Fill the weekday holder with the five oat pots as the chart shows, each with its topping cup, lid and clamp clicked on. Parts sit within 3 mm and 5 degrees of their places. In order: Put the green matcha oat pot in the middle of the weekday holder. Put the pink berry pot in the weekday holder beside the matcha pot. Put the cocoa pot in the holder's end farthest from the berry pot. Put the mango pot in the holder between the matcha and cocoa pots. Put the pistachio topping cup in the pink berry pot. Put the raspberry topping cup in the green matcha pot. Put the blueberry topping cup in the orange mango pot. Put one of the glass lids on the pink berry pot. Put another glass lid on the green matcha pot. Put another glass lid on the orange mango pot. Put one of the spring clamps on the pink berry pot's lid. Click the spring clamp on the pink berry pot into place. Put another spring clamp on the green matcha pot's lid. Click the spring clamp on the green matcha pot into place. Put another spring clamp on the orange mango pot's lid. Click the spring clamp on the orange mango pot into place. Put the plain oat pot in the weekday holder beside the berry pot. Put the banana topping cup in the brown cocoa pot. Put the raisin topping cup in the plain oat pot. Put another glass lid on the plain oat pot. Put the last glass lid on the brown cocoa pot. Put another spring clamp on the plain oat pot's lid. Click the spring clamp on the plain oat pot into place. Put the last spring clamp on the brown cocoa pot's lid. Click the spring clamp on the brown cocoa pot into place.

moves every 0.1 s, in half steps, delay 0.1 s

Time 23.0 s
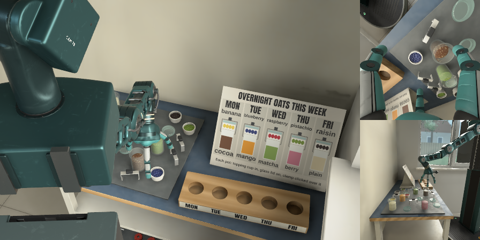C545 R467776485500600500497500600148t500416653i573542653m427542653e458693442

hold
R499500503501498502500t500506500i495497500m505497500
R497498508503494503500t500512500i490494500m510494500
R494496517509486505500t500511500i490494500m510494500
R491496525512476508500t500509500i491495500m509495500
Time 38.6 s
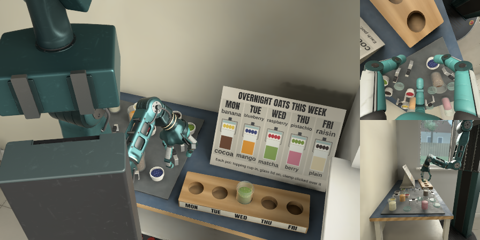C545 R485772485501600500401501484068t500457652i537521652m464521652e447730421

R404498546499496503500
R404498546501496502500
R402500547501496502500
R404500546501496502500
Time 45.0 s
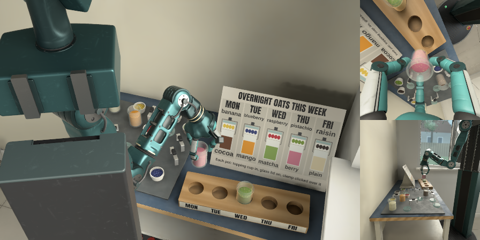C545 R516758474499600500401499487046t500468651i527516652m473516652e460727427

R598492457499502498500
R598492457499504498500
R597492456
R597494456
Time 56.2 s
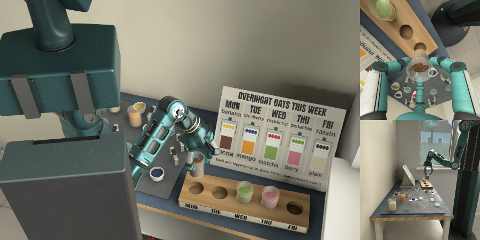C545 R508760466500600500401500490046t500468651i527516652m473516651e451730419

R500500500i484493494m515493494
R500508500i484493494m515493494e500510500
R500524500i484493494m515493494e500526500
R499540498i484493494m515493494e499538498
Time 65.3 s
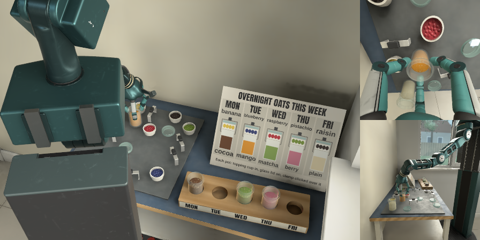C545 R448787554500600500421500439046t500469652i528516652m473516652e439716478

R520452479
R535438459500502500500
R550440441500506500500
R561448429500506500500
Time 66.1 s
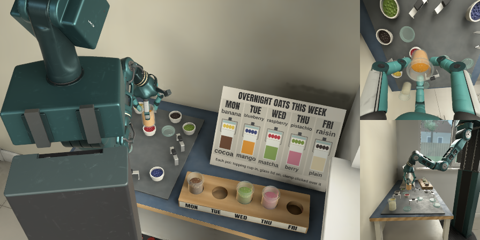C545 R467768531500600501416501445046t500469652i528516652m473516652e448734458

R572480419498516501500
R571482420499516498500
R570484418499516498500
R570486418498516501500
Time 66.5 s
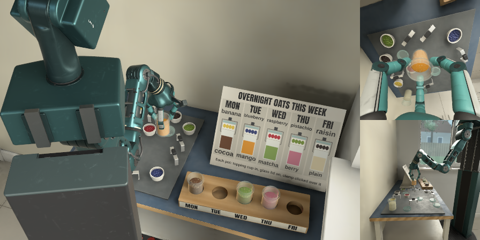C545 R482764514500600501411501455046t500469652i528516652m473516652e454739448

R571486420498516501500
R571486420497518499500
R570484418497518499500
R570484418499516498500
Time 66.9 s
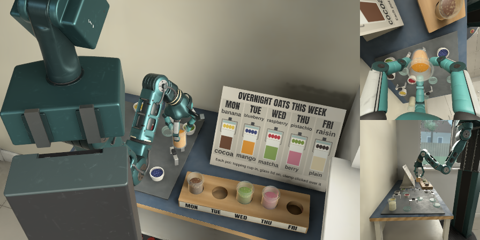C545 R497761496500600500406500467046t500469652i528516652m473516652e459742441

R570486418499514498500
R570488418498512501500
R571494420498512501500
R569504421499510498500
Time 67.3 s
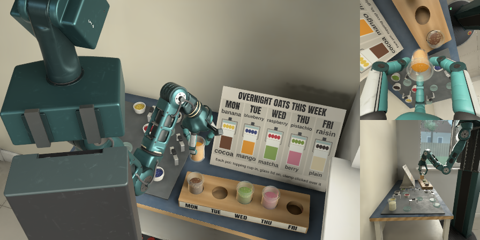C545 R512758478500600500403500476046t500469652i528516652m473516652e464743434

R564526426499508498500t500512496m516492493
R556548433m516492493
R541568451500504500500m516492493
R524578471m516492493
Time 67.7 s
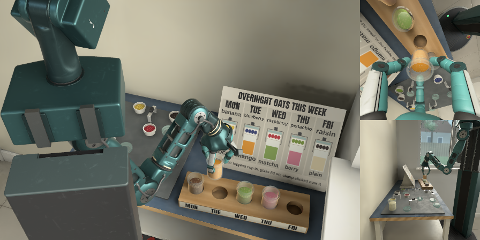C545 R526765463500600500402500481046t500469652i528516652m473515652e464745426

R511564488m516492493
R503540497m516492493
R500520500m516492494
Rm516492494
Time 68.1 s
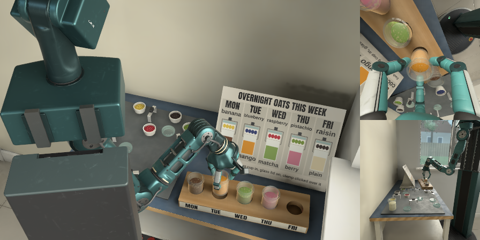C545 R528777460500600500402500482046t500469652i528516652m473515652e461746423

R498500501499500498500m516492494
Rm516492493
Rm516492493
Rm516492493
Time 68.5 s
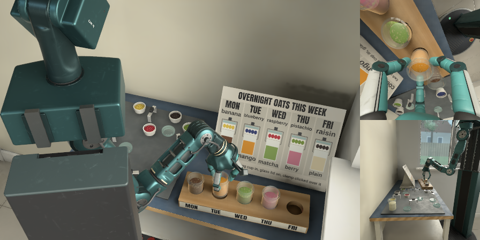C545 R528778460501600500402501482046t500469652i528516652m473515652e461746422

R498502501m516493494
R498504501m516493494
R497508499m516493494
R499508498m517493493
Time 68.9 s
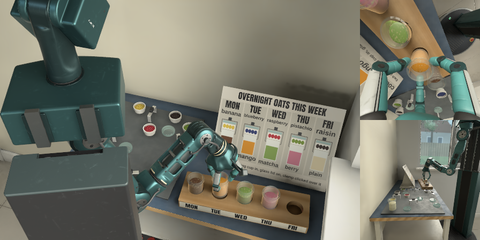C545 R528779461501600500402501482046t500469652i528516652m473515652e460746422

R500510500m517493493
R500508500m517493494
R498508501m517493494
R500508500m517493493
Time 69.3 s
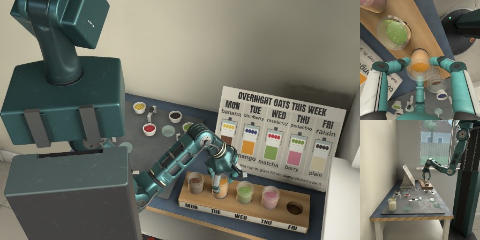C545 R528781460500600500402500482046t500469652i528516652m473515652e459746422

R500510500m517493493
R500510500m517493493
R500508500m517493493
R500508500m517493493
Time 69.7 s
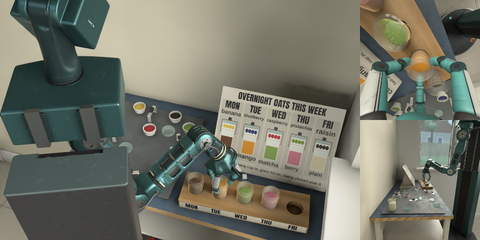C545 R528783461500600500402500482046t500469652i528516652m473515652e459746421

R500508500m517493493
R500508500m517493493
Rm517493493
Rm517493493
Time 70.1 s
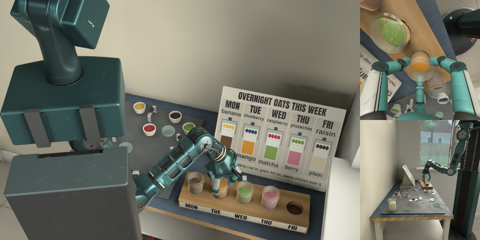C545 R528785461501600500402500482046t500469652i528516652m473515652e458747421

Rm517493494
Rm517493494
R498500501t500509498i487493496m513495496
Rt500503499i496498499m504498499
R499498498t500499500i501500500m499500500
Rt500499500i501501500
R500496500t500499500i501501500m499501500
R500486500t500498500i502501500m498501500
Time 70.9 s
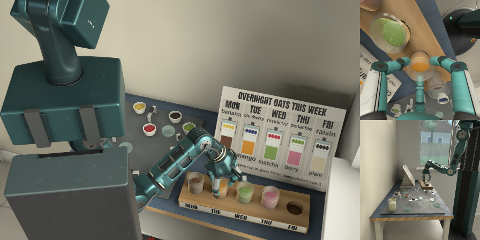C545 R528785460501600500402500482050t500467652i530517652m471516652e458747421

R499472503t500494500i505503500m495503500
R493458517500498500500t500493500i505503500m494504500
R485450537500496500500t500494500i504503500m494503500
R471464564500492500500t500498500i502501500m498501500
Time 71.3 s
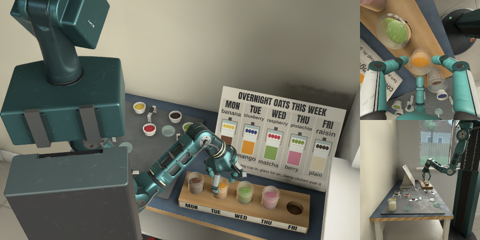C545 R527778463501600500402501481062t500460652i534520653m466520652e461746424

R461482586500486500500
R456492597499482503500t500501500i499500500
R457494598501478502500t500502500
R457496598501476502500t500504499i494497499m505497499
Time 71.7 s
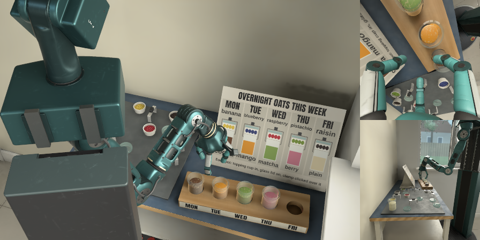C545 R518774481500600499404500471065t500459652i535520653m465520652e462744432

R458496598500474500500t500501500i499500500m501500500
R459494600502472499500
R459496600503472501500
R464498600503474501500
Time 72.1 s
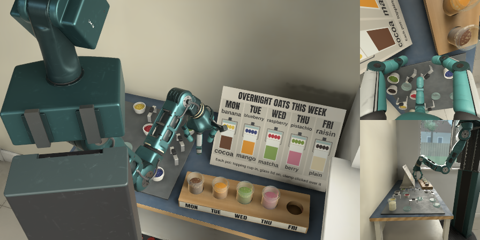C545 R509773503501600500412500452061t500461652i534519652m466519652e463740443

R465498600500476500500
R470500600500478500500
R477504602503478501500
R490510598503482501500
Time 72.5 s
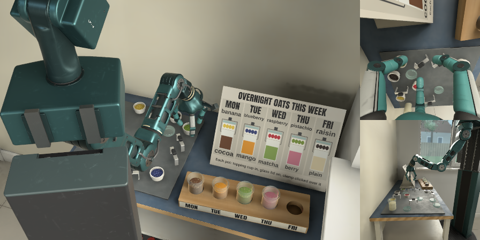C545 R502773525500600499422499437062t500461652i534520652m466520652e464732458

R499516587502488499500
R505518559502494499500
R508520531
R508512510
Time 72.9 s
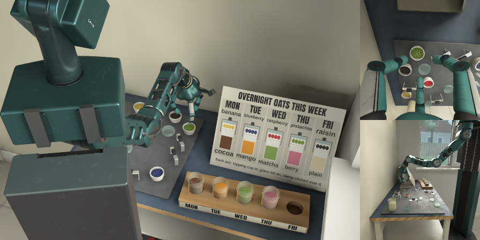C545 R502777541500600499428499431062t500461652i534520652m466520652e466723468

hold
R501500497502500499500
hold
R500502500
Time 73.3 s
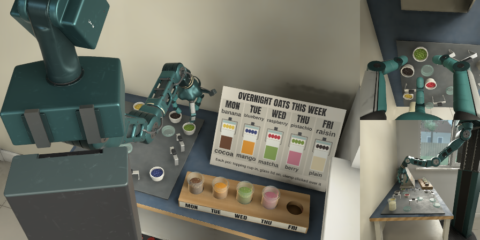C545 R502778541500600500428500431062t500461652i534520652m466520652e466723468

R500510500
R500522500
R499542498
R499556498
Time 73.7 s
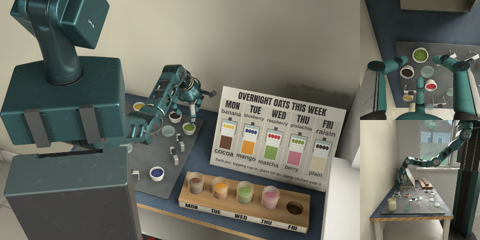C545 R502781541500600500427500431062t500461652i534520652m466520652e466723468

R499564498
R500560500t500502500i498499500m502499500
R500546500t500505500i496498500m504498500
R500530500i496498500
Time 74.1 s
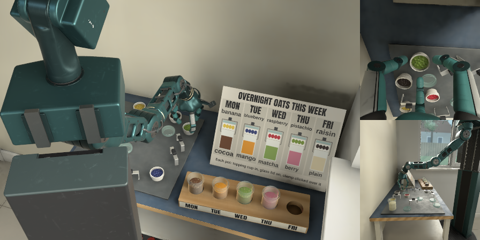C545 R502794541500600499427500431060t500462652i533519652m467519652e467722469

R500514500t500505500i496498500m504498500
Rt500504500i496498500m504498500
Rt500504500i496498500m504498500
Rt500502499i497498499
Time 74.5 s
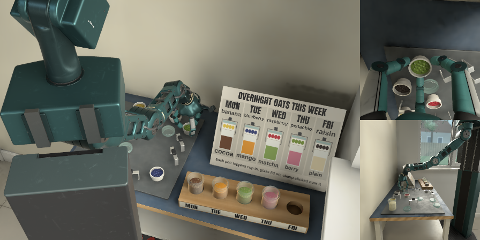C545 R502797541500600500427500431049t500467653i529517653m471517652e467721470

Rt500505498i493496497m506496497
Rt500508497i489494496m510494496
R500498500
R500484500
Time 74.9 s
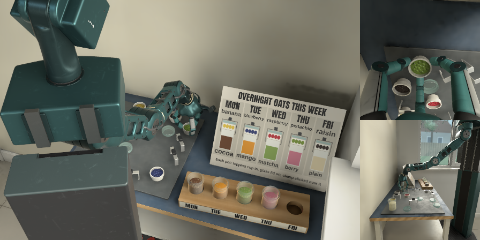C545 R502797541500600500427500431047t500468652i528516652m472516652e467721470

R499468498
R497440490
R494418481
R494408462500502500500
